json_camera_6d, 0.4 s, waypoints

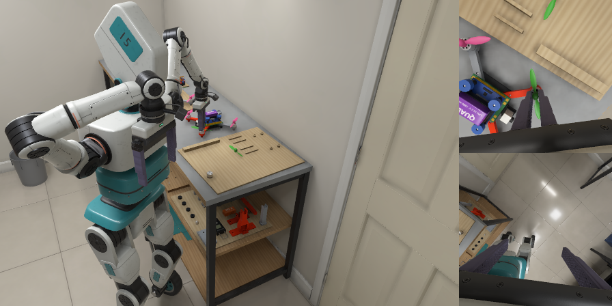R -207 46 1056, -3 84 54, -46 47 -75, 128. L -151 -140 1975, -3 84 54, -32 51 -80, 15. Base. Camera 1020, 3 -84 -54
{"right": {"position": [-0.207, 0.046, 1.056], "rotation": [0.887, 0.273, -0.371, -0.460, 0.471, -0.753], "gripper": 0.128}, "left": {"position": [-0.151, -0.140, 1.975], "rotation": [0.948, 0.198, -0.251, -0.318, 0.508, -0.801], "gripper": 0.015}, "base": [0.000, 0.000, 0.000]}

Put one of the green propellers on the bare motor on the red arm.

{"right": {"position": [-0.207, 0.045, 1.057], "rotation": [0.887, 0.273, -0.371, -0.460, 0.470, -0.753], "gripper": 0.128}, "left": {"position": [-0.151, -0.133, 1.980], "rotation": [0.947, 0.199, -0.251, -0.318, 0.505, -0.802], "gripper": 0.000}, "base": [0.000, 0.000, 0.000]}
